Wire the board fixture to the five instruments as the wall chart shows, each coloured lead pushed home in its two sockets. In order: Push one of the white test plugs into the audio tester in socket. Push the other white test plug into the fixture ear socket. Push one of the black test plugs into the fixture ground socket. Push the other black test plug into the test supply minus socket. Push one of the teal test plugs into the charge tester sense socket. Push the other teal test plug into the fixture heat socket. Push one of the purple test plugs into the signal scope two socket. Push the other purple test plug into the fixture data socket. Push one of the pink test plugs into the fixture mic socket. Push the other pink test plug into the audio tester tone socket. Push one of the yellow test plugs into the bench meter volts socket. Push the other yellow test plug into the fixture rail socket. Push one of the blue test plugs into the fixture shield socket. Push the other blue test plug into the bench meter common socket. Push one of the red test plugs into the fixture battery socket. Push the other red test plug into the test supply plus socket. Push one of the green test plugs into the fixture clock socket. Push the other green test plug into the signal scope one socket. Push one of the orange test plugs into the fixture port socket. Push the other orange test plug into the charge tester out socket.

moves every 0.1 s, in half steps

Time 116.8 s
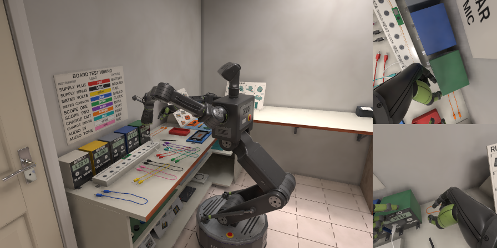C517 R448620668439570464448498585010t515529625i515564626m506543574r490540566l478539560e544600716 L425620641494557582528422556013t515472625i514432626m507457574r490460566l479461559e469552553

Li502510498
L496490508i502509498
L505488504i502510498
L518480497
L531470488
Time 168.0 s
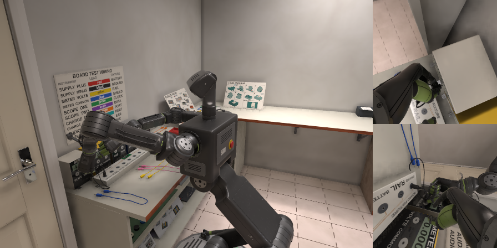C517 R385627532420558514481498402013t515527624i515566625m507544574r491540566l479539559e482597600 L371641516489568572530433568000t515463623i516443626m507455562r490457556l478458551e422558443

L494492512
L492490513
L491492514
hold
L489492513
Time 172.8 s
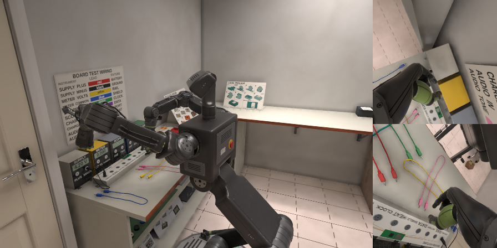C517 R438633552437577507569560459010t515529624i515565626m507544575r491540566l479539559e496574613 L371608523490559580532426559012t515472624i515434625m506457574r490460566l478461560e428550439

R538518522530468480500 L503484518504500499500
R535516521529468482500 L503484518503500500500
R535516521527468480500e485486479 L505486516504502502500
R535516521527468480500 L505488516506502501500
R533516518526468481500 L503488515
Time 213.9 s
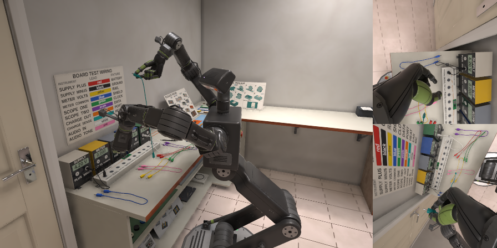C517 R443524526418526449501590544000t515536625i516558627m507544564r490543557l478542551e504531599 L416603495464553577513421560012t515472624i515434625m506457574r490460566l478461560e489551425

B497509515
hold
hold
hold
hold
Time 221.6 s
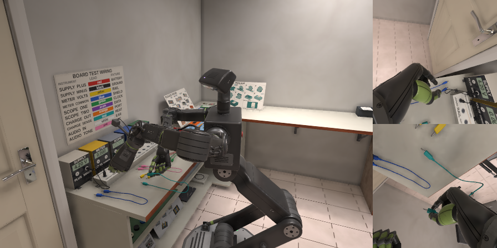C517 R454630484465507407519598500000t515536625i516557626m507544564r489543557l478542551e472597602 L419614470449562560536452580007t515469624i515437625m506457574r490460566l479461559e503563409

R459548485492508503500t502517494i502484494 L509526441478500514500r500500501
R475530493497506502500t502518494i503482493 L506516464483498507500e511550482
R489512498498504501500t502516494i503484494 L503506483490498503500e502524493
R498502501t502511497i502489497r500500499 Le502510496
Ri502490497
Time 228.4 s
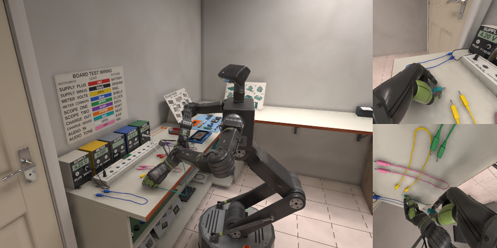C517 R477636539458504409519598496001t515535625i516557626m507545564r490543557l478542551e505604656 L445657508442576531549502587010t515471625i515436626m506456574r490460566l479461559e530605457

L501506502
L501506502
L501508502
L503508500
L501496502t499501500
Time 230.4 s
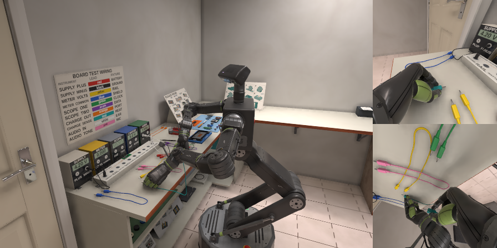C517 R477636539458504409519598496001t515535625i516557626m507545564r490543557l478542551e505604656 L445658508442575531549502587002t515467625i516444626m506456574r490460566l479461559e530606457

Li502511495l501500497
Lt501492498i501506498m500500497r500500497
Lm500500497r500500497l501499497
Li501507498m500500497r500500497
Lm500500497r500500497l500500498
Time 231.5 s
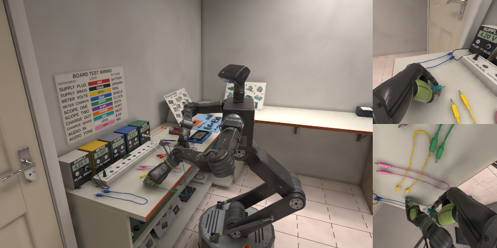C517 R477635540454506411518598498000t514536625i516558626m507545564r490543557l478542551e504603656 L446655509442575531549502587001t515466624i516443626m507456565r490459558l479459552e530602457

R499474550511526505500 L515434531496506501500
R495470561511524505500 L508434541491514504500
R496476552508518501500i501488496 L501452539483528507500i501508497
R496480545507514500500t502513496i502487496r500500499 L496464535480536510500i501507498m500500499l500500499
R496480545506512501500t501512496i501488496m500500499 L496466538478538511500
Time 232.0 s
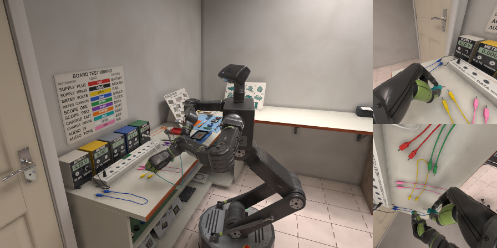C517 R475630554438512423516599503000t514536625i516558626m507545564r490543557l478542551e506597662 L447641517444576533564514576002t515466625i516443625m507455564r490458557l478459552e530598457

R495476551506512501500t501511497i501489497 L494464542479536513500
R495476554506512501500i501489497m500499500 L493464545479536513500
R494474556506510501500 L491464549481538514500
R494474559506510498500t502511497 L489464550481538514500
R492472560506510498500 L488462551481536514500t500492497i501508497
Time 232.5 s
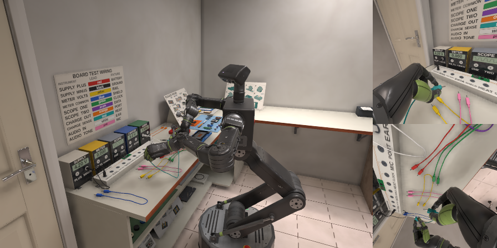C517 R473623569430516430516598506000t514536625i516558627m507544564r490543556l478542551e510590672 L445632530447576537582535544002t515466625i516443626m507455563r490458557l478459551e530599457

R493472562506510498500 L487462554481536514500t500493498
R494470566506512498500 L487464557482536516500i501507498
R492470570507512500500 L487464557482536516500t501492498i501507498
R491470569506510498500t502512496i502488496 L487462559482536516500
R490468571506510498500t502511496i502489496 L483462562483536517500t501490497i502509497r499499499
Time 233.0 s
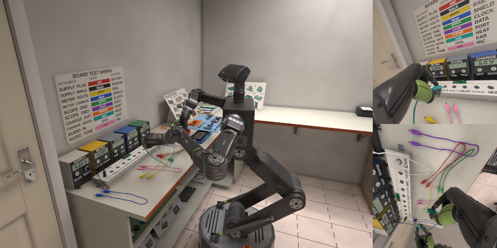C517 R471616588424521439519598510000t514536625i516558627m507544564r490543556l478542551e517583684 L441622545450576541585552507002t515466624i516443626m507455563r490458557l478459551e524610461

R490466574506510498500 L483464565483536517500t501493498i501507498
R491466576508510497500t502511497 L483462565483536520500t501491497i501509497
R491466576508510497500 L483462565483536520500t501489497i501510496e456508528
R491466576508508497500 L483464565483534520500t501488496i502512495e451500531
R491466576506508495500 L483462565483534520500t501486496i502513495
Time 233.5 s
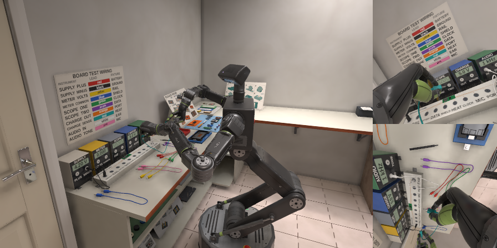C517 R468607609420527447523596515000t514536625i516558626m507544564r490543556l478542551e528579696 L436612564451574545570565470001t515466624i516444625m507455563r490457556l478459551e511615469

R490466577506510495500 L482464567481534521500t502485495i503515495m500500499
R490464577508508497500 L482464567481532521500t502484494i503515494
R491464579509508496500 L482464567482532523500
R492466578508508494500 L481464566482532523500
R490466574508508494500 L481464566481532524500
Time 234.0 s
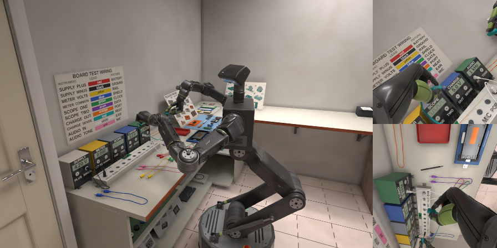C517 R465598631417535456529594520000t514536625i516558626m507544564r490543556l478542551e538576703 L431603583450573547542568439001t515465624i517444625m507455563r490457556l478459551e497612481

R490466574509508496500 L483466565479530525500
R490466571511508495500 L483468562479530525500
R491468569510508493500e516482505 L482468560479530523500
R493470565510506493500t502512496 L483468557478528524500
R494474556508504494500t502511497 L487474549481524521500
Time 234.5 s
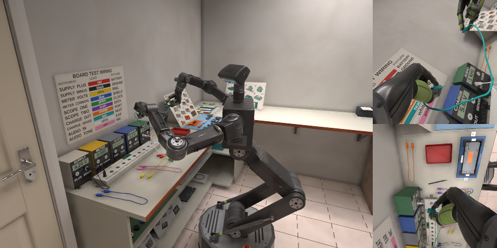C517 R462590651417544465536590526000t514536625i516558626m507544564r490543556l478542551e544573705 L425595600448571547507558419001t515465624i517444625m507455563r490457556l478459551e485603496

R497482537505504496500 L493482535487518517500
R499488518504504499500 L497490517493510510500
Lt502487496i501513495
Lt501492498i500508497r500500499
Lt501494498i500506498
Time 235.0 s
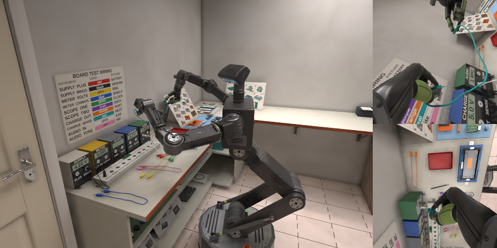C517 R461588656417546468538588528000t515536625i516558626m507544564r490543556l478542551e544572705 L424592605446570547495553415001t516465624i516444625m507455562r490457556l478459551e482602502

Lm500500501r500501500
Lt501493498r500500501
hold
R502498499 L503496498
hold
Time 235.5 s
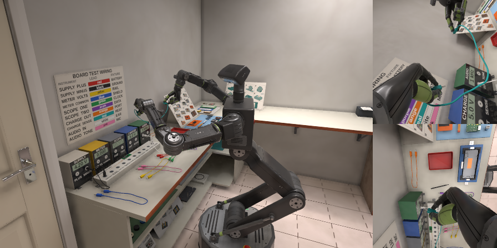C517 R461588656417546468538588528000t515536625i516558626m507544564r490543556l478542551e544572705 L424592605446570547495553415002t516466624i516443625m507455563r490457557l478459551e482602502

hold
R502498499
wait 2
B500500501
B501499508
B504497522
B507495538
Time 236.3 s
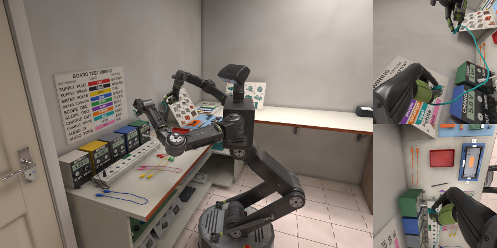C517 R458588652419546464537588529000t515536625i516558626m507544564r490543556l478542551e540572705 L423592599444570544499553415002t516466624i516443625m507455563r490457557l478459551e484602499

B509494551
B511493561
B512492567
B512492569
B512492568
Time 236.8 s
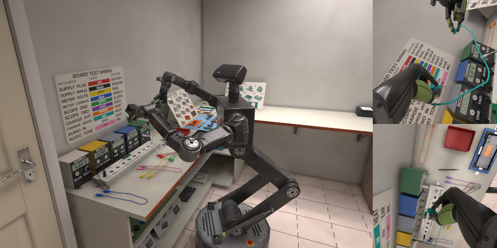C517 R439588626430546446529588537000t515536625i516558626m507544564r490543556l478542551e508572697 L417592566435570530519553417002t516466624i516443625m507455563r490457557l478459551e500602485

B512493563
B510494554
B507495542
B504496528
B502498512
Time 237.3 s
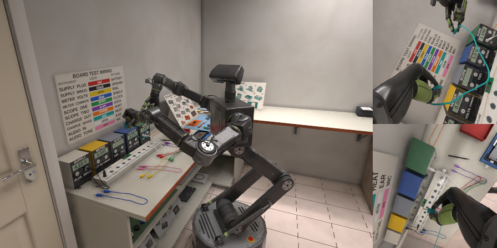C517 R430588606440546435523588542000t515536625i516558626m507544564r490543556l478542551e484572687 L419592544431570519532553422002t516466624i516443625m507455563r490457557l478459551e516602476

hold
hold
hold
hold
hold
hold
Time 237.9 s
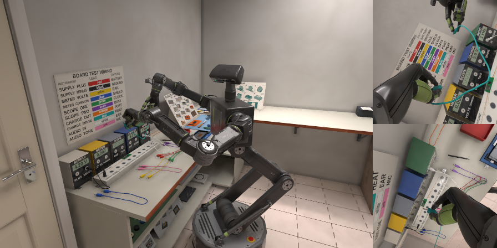C517 R430588606440546435523588542000t515536625i516558626m507544564r490543556l478542551e483572686 L419592544431570519532553422002t516466624i516443625m507455563r490457557l478459551e516602476

R501510502 L504510512492506503500
R499526506503502500500 L503524528485512506500
R495548511504502499500 L501544546478518507500
R494564512504502499500 L503562558472524508500
R492576513506502498500 L503572565467526509500
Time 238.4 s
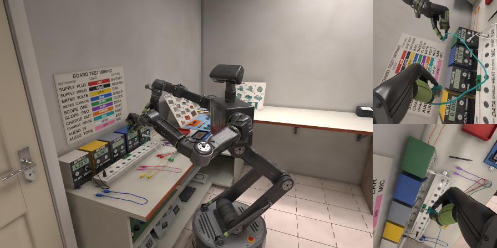C517 R428601609439549437524587544000t515536625i516558626m507544564r490543556l478542551e483576688 L419604555429569516516538409002t516466624i516443625m507455563r490457557l478459551e512604480

R492580513506502498500 L504576566467524509500
R493584515504502499500e504526512 L504580564467524509500
R493586515504502499500e504528512 L504584556467524509500e476514532
R492588516507502500500t502512496 L504586546470522507500e480514530
R492588513507502500500t502511496 L502584536476518505500t500492498i501508498
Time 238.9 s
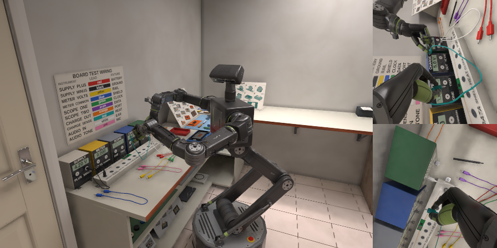C517 R426625613438553441526584549000t515536625i516558626m507544564r490543556l478542551e484585691 L420627570427567512492509401002t516466624i516443625m507455563r490457557l478459551e506609489

R494568512504502499500 L503568520485510503500t500493498i501507498
R498540507 L503542508
R502518503502500499500 L504516502
Ll501500501
hold
hold
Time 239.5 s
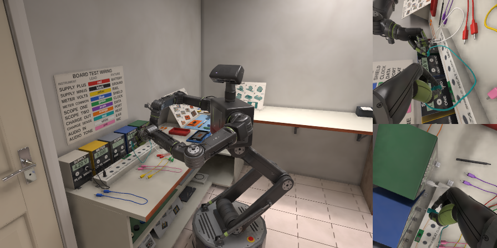C517 R425634614439554443527583550000t515536625i516558626m507544564r490543556l478542551e484589692 L420636572426567511490505401002t515466624i516443626m507455563r490457557l478459552e505613491

R500496497
hold
hold
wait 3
L502498496
hold
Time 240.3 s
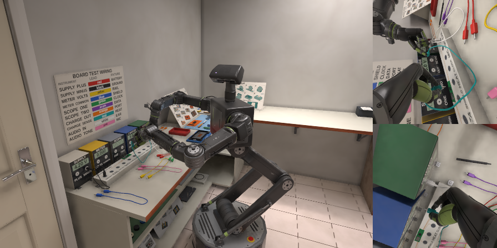C517 R425634614439554443527583550000t515536625i516558626m507544564r490543556l478542551e483589692 L420636572426567511490505401002t515466624i516443626m507455563r490457557l478459552e505613491

hold
hold
L502506503t500492498i501508497
L500514507t500491498i501509497r500500499l500500499
L497524512499500498500
L496530515t501491497m500500499
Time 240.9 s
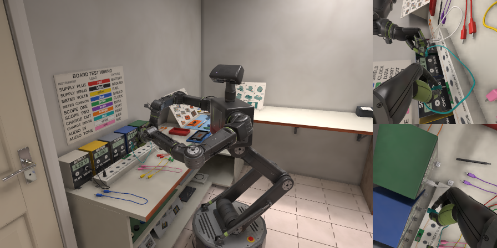C517 R425634614439554443527583550000t515536625i516558626m507544564r490543556l478542551e483589692 L419639573427567511490505401002t515466624i516443626m507455563r490457557l478459551e505615493

L498526511
L500516503
hold
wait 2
L503498500
hold
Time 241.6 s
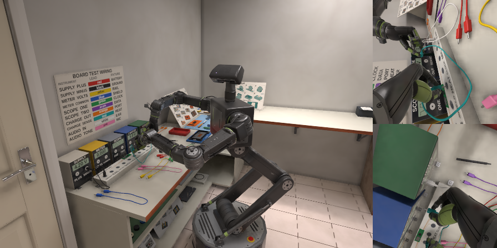C517 R425634614439554443527583550000t515536625i516558626m507544564r490543556l478542551e483589692 L419643575427567511490505401002t515466624i516443626m507455563r490457556l478459551e504617494

hold
L503500500
hold
L503504500
L503506500
L502506499
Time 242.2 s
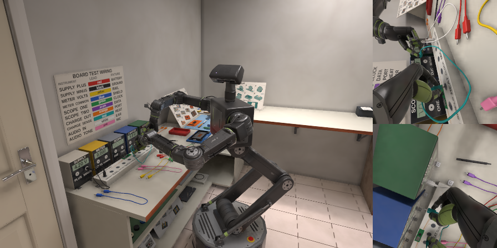C517 R425634614439554443527583550000t515536625i516558626m507544564r490543556l478542551e483589692 L419644576427567511490505401002t515466624i516443626m507455563r490457556l478459551e504618495

L502502499
hold
hold
L502500499
hold
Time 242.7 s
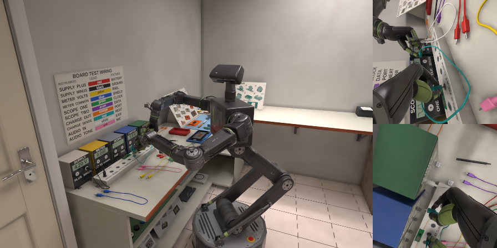C517 R425634614439554443527583550000t515536625i516558626m507544564r490543556l478542551e483589692 L419645576427567511490505401002t515465624i516443626m507455563r490457556l478459551e504618495

hold
hold
L500502497t502490497i502511496
L499506496t502483495i503517493m500500501
L499508496t504476490i505525488
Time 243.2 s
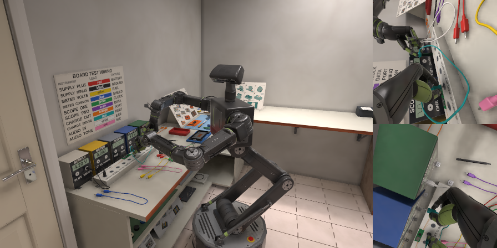C517 R425634614439554443527583550000t515536625i516558626m507544564r490543556l478542551e483589692 L419645575427567511490505401001t515465624i516444625m507455563r490457556l478459551e505618495

Lt504472488i505528486
L502506496t505469486i506531483
L504508495t505467483i507534480m500500499
L504508495t506465482i507536478
R502498499 L504506495
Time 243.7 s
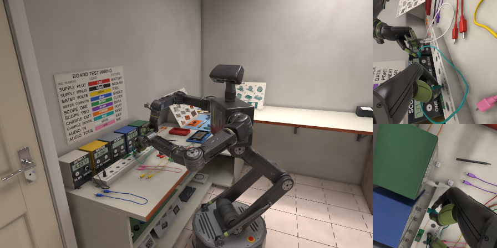C517 R424634614439554443527583550000t515536625i516558626m507544564r490543556l478542551e483589692 L419646575427567511489505401000t514463624i516444625m507455563r490457556l478459551e505619495

hold
Rt501511497 L498506494
L497508492
L497510492
L500510493
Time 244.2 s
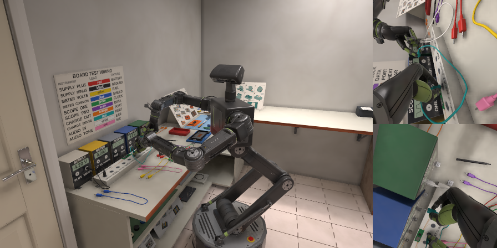C517 R425634614439554443526583550000t515536625i516558626m507544564r490543556l478542551e483589692 L419647575427567512489505401000t514463623i516443625m507455563r490457556l478459551e505619495

L500512493497498500500
L500512493
hold
hold
L500514490
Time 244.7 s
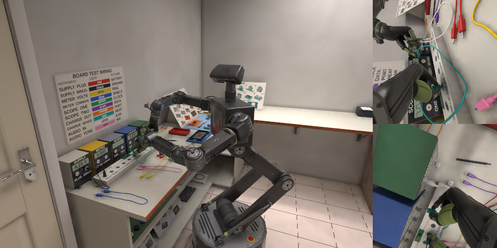C517 R425634614439554443527583550000t515536625i516558626m507544564r490543556l478542551e483589692 L419647575426567511490505401000t514463623i516443625m507455563r490457556l478459551e505619495

L500516490
L498518491
L498518491t507466482
L498520491
L501520492
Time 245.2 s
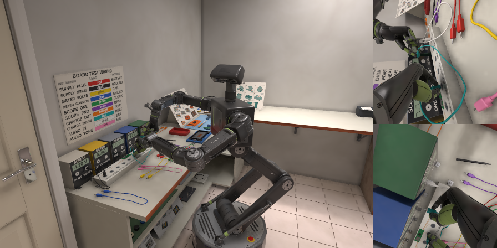C517 R425633614439554443526583550000t515536625i516558626m507544564r490543556l478542551e483589692 L419647575426566511490505401000t514463623i516443625m507455563r490457556l478459551e505620495

L503520490
hold
L499520488t508467483
hold
hold
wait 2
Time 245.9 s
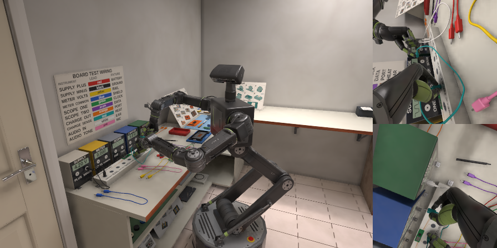C517 R425634614439554443527583550000t515536625i516558626m507544564r490543556l478542551e483589692 L419648575426566511489505401000t514463623i516443626m507455563r490457556l478459551e506620494

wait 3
L500508493t504483493i504520491
L500504497t500501500i500501500
L502504499t500502500i499498500
L503502500t499504500i498497500
Lt500508500i498493499m500500502r500501502l500501501
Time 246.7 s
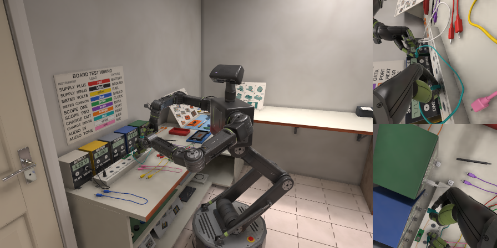C517 R424634614439554443527583550000t515536625i516558626m507544564r490543556l478542551e483589692 L419649575427567510490504401003t514465623i516439626m507455562r490457556l478459551e505620495

Lt500508501i498493499m500503504r500502504l501503503
Lt500505501i498495500m500501507r500501503l501502505
Lt501502501i500499500m500500504r500501507
L502496499m500500503l500500502
Lm499499504r500501505l500499503
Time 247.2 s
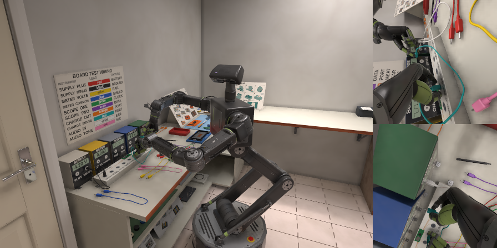C517 R425634614439554443527583550000t515536625i516558626m507544564r490543556l478542551e484589692 L419648575427567510490504401013t515472624i515433626m507456568r490459564l479461556e505620495

L503494498r500500502
L510480497m500499504l500500503e500486493
L512460496m500500502e499476488
R502492499504502499500 L501438494496504498500m500500502e487462499
R503484500510504500500 L481426494491506494500
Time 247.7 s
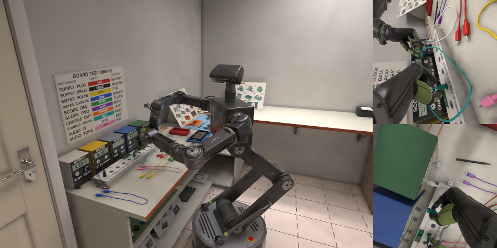C517 R424633614438555444527582551000t515536625i516558626m507544564r490543556l478542551e483589691 L420641574427568510489503401013t515472625i515434625m506456573r490460566l478461559e504615493

R502470499520506497500 L455436496484510492500m500500501
R500464500531506495500 L437456499480512490500
R497488500535506494500i502488497 L437470502482512489500t499500500
R497518500532506496500i501489497 L452480503483510490500
R498528501519504499500 L476488501489506495500
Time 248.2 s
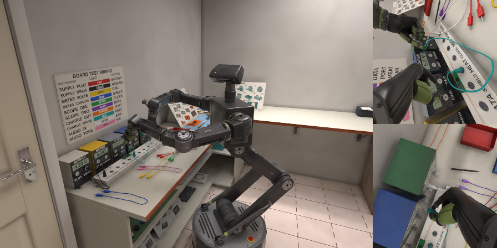C517 R424631615438570463533565568000t515536625i516558627m507544564r490543556l478542551e477583680 L405630574435576505479488403012t515472624i515434625m506456574r490460566l478461559e493601512

R501526502
R502516499501500502500i502489496
L503498498
hold
hold
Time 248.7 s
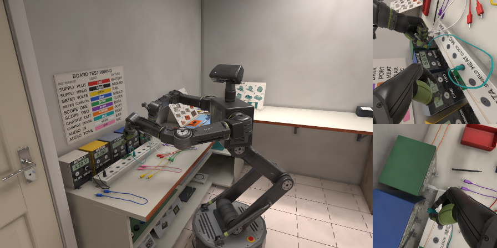C517 R423635616438570466533563570000t515536625i516558626m507544564r490543556l478542551e476585679 L404630574435576504478486403012t515472624i515434625m506456574r490460566l478461559e492600513

hold
R500500497499500498500
R498506494t502512496i502488496
R493512490499502496500
R487514489498502494500m499501499
